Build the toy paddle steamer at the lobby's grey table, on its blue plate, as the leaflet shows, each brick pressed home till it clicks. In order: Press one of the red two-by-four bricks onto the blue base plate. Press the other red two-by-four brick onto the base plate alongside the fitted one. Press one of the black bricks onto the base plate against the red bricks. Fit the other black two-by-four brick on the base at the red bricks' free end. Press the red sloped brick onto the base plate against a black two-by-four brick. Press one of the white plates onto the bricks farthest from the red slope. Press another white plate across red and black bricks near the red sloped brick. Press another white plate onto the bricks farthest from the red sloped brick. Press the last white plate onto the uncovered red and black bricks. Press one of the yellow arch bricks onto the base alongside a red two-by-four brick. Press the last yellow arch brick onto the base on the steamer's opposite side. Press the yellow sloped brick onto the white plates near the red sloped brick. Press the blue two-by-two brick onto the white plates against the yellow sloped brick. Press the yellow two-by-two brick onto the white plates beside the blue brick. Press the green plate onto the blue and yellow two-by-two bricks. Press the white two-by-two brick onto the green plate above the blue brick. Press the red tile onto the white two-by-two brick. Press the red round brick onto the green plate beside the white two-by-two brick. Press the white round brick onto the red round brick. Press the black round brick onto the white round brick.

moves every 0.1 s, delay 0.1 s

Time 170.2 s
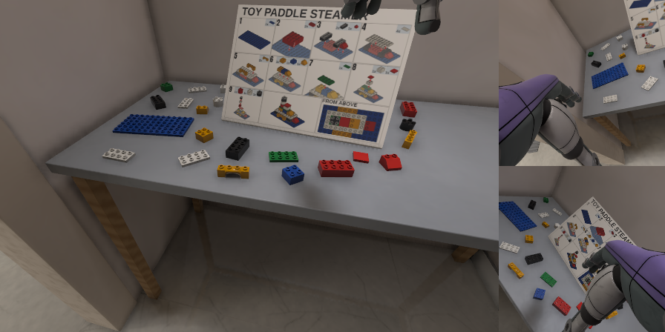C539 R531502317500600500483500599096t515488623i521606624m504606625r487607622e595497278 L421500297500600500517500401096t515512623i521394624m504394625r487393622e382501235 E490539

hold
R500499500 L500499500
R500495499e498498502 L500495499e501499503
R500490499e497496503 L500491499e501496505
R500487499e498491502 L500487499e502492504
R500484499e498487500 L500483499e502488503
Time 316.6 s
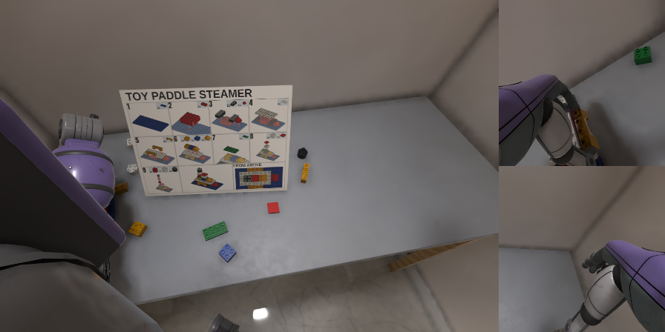C555 R593499300500600500550500587096t515488623i521606624m504606625r487607622e608499227 L381634329500600497596501529039t516491618i516419615m506455563r490457556e427596265 E530555

L476500482495497501500
L484506488496497500500
L492509495
L498507499
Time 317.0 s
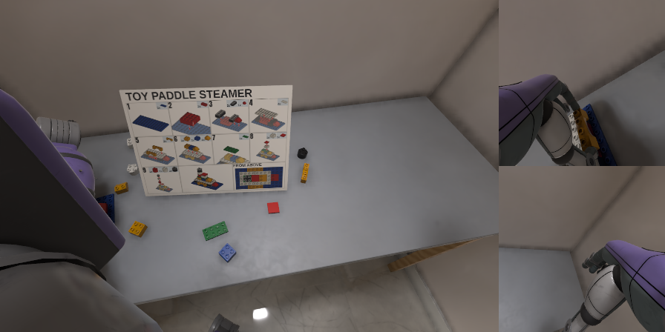C555 R593499300500600500550500587096t515488623i521606624m504606625r487607622e608499227 L371634321500599489594504534039t516491618i516419615m506455563r490457556e422594264 E530555

hold
hold
hold
L500506499500500499500
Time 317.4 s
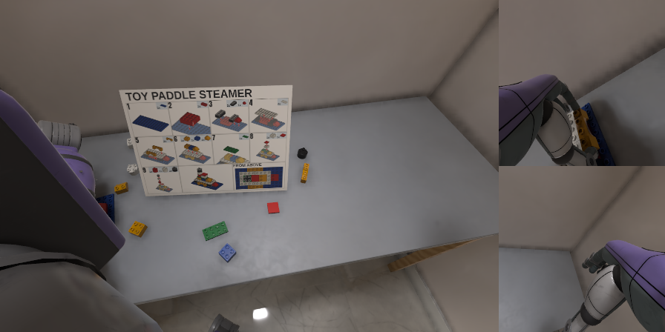C555 R593499300500600500550500587096t515488623i521606624m504606625r487607622e608499227 L370636321500599489594504535039t516491618i516419615m506455563r490457556e422594264 E530555

L500512498501501498500
L500516498501501498500
L500516499500500499500
L500511500
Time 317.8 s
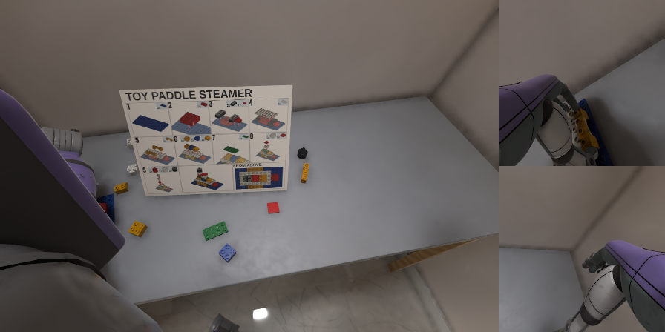C555 R593499300500600500550500587096t515488623i521606624m504606625r487607622e608499227 L371641320502599489594502534039t516491618i516419615m506455563r490457556e423595264 E530555

L500505499
L500503499
L500503499
L501503500
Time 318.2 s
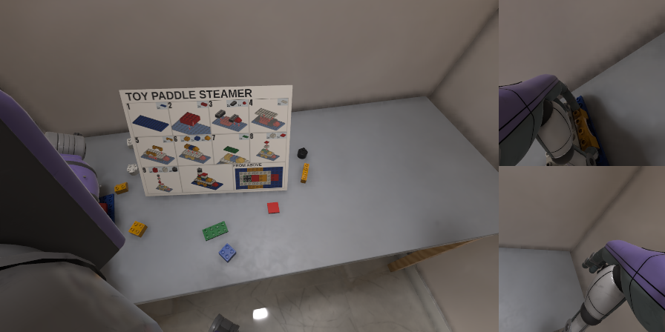C555 R593499300500600500550500587096t515488623i521606624m504606625r487607622e608499227 L371643320502599489594502534039t516491618i516419615m506455563r490457556e424595264 E530555

L501504500
L501506499
L501507499500500499500
L501506499
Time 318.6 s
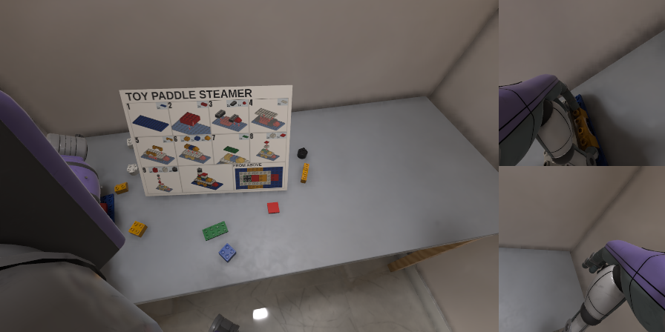C555 R593500300500600500550500587096t515488623i521606624m504606625r487607622e608499227 L371645320502599489594502534039t516491618i516418614m506455563r490457556e424595264 E530555

hold
hold
L501502500
L501500500
L503500498499501500500
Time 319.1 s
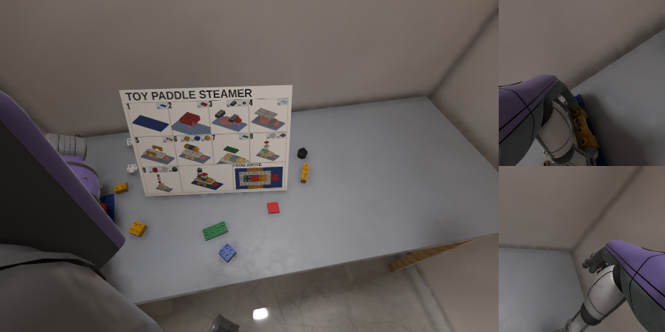C555 R593500300500600500550500587096t515488623i521606624m504606625r487607622e608499227 L371645320503599490594501534039t516491618i516418614m506455563r490457556e424595264 E530555

L506500494
L509500489500502500500
L510500486500503500500e502503480
L509501487500503500500t500483499
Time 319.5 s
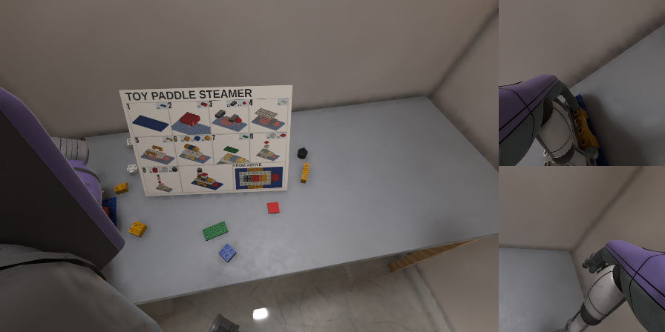C555 R593499300500600500550500587096t515488623i521606624m504606625r487607622e608499227 L374644316503599489595501532039t516491618i516418614m506455563r490457556e425596261 E530555

L507501490500503500500
L505500495
L502501498
hold
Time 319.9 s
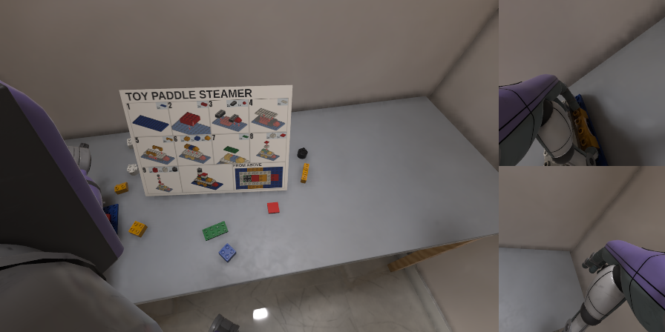C555 R593499300500600500550500587096t515488623i521606624m504606625r487607622e608499227 L376644313502599489596501529039t515491618i516418614m506455563r490457556e426597254 E530555

hold
L500500500t500487499i501511498
L501500501t500496500i500504500
Lt500501501i500500501
L500500501t500501502i500499503
Lt500501503i500499504
L500500500t500502505i500498505
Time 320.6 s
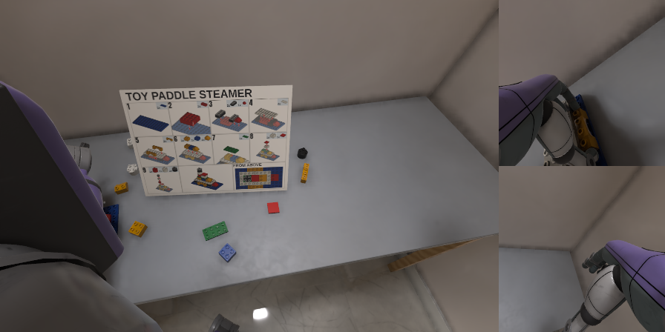C555 R593499300500600500550500587096t515488623i521606624m504606625r487607622e608499227 L376644313502599489596501529042t515493619i515416617m506455563r490457556e426597255 E530555

L500499500t495504505i501495508m500500502r500501502
L500498500t500510504i500493507m500501506r500501505
L501491500t499510501i500494504m500502507r500501505
L504481501500502501500t503508499i499495501m500501507r500501505
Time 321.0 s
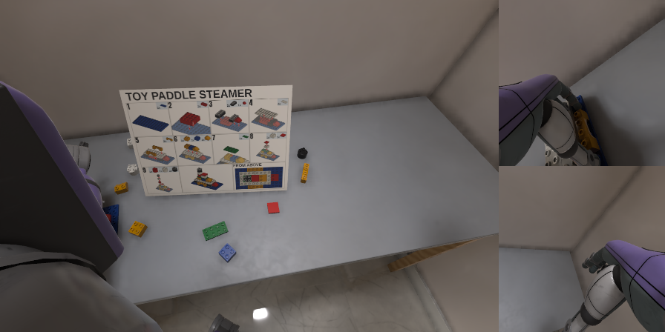C555 R593499300500600500550500587096t515488623i521606624m504606625r487607622e608499227 L376643313503599489596501529053t513500625i515409625m506456567r490458559e426597255 E530555

L516474505500506501500t502502499i500496500m500500505r500501505
L531472509500511501500t502499500r500502504
L547474511500515502500t500498500m500499502r500501503
L556480510500518502500
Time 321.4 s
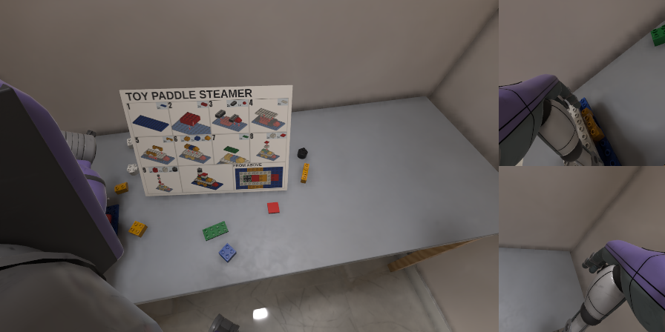C555 R593499300500600500550500587096t515488623i521606624m504606625r487607622e608499227 L386632316499599489598502518058t515503625i515404626m506457573r490459565e427597253 E530555

L562484508500520502500m500500501e511503488
L562487506501521502500e509502488
L564489504501523502500e509502488
L563491503501523501500e509502490
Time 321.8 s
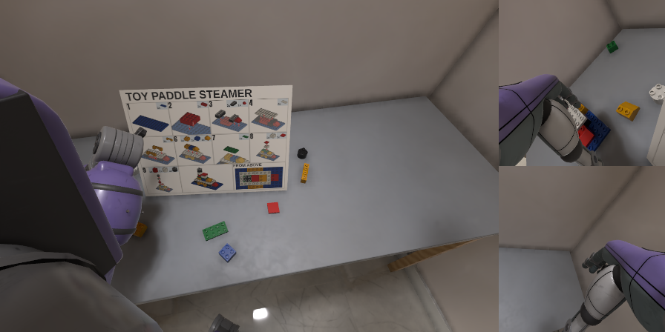C555 R593499300500600500550500587096t515488623i521606624m504606625r487607622e608499227 L408626319493599491599506491057t515502625i515404626m506456574r490460566e432598248 E530555

L564492501501524501500e508501491
L562494500502524501500e507501493
L564495499502526500500e507501495
L562495498501525499500e507502498
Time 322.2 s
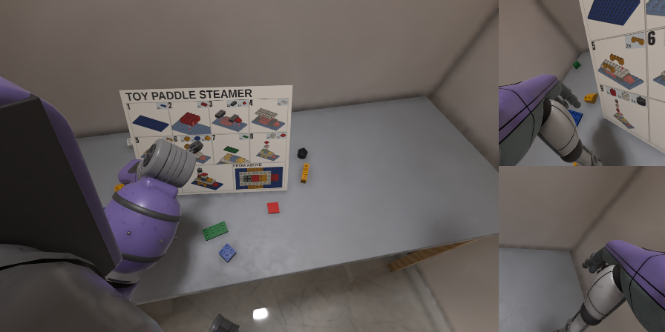C555 R593500300500600500550500587096t515488623i521606624m504606625r487607622e608499227 L439622320488599498588510453057t515502625i515404626m506457574r490460566e435599244 E530555

L564496497501526499500e509502502
L563497497501525499500e510502504
L562498498501524498500e512503507
L562499498500524498500e515503509
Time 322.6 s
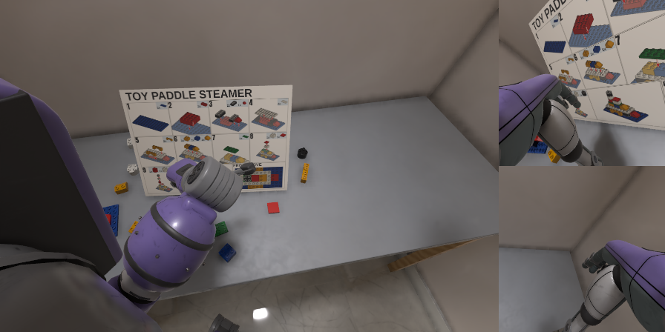C555 R593499300500600500550500587096t515488623i521606624m504606625r487607622e608499227 L466620318489599504564510424057t515502625i515404626m506457574r490460566e439600244 E530555

L564501498499524498500e518504512
L562501500500523498500e519503514
L563503501499523497500e522502515
L563504503498522497500e525501517
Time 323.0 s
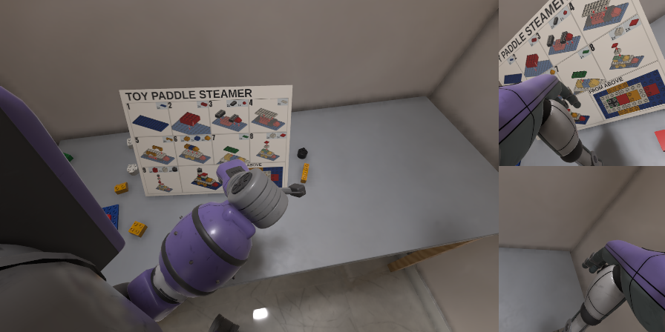C555 R593500300500600500550500587096t515488623i521606624m504606625r487607622e608499227 L494620318492599507534509406057t515502625i515404626m506457574r490460566e447601249 E530555

L562506507498520498500e528500519
L561509511498519498500e527498524
L560512518497519497500e520495542
L554515525497518497500e511489558
